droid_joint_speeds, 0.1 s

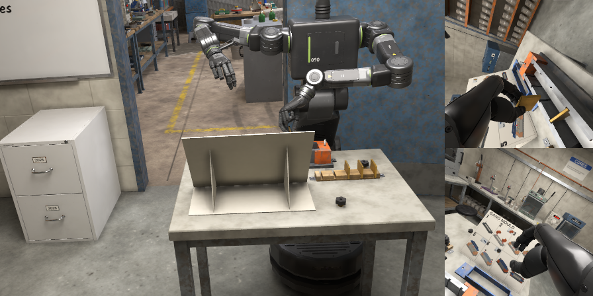R joints 65 116 -65 127 116 -24 -7, 361 -400 347, 37 26 -89, 89 16 42, 27, tips 14 26 125, 23 68 126, 6 67 125, -10 40 66, -21 39 59. L joints 75 4 -97 104 38 -56 15, 361 -183 146, 46 0 -89, -1 100 0, 1, tips 15 -40 125, 24 -56 125, 6 -56 126, -10 -43 56, -22 -42 51. Torso joints 375. Base. Camera 1897 -344 765, -91 -6 -40, -4 100 -7

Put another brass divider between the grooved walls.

[-0.01, 0.00, -0.01, 0.01, -0.02, 0.02, 0.01, 0.72, 0.000, 0.000, 0.000, 0.000, 0.000, 0.000, 0.000, 0.000, 0.000, 0.000, 0.000, 0.000, 0.000, 0.000, 0.000, -0.11, -0.12, -0.13, -0.09, -0.20, 0.03, 0.13, 1.00, 0.000, 0.000, 0.000, 0.000, 0.000, 0.000, 0.000, 0.000, 0.000, 0.000, 0.000, 0.000, 0.000, 0.000, 0.000, 0.004, 0.000, 0.000, 0.00]
